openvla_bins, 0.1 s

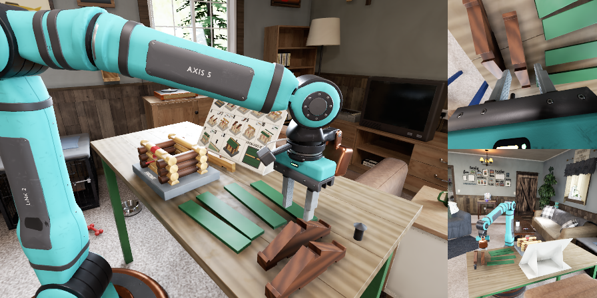R 154 123 506, 1 93 38, -55 -31 78, 45. Camera 405, -2 -93 -37

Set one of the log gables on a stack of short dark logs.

128 129 128 128 128 128 105
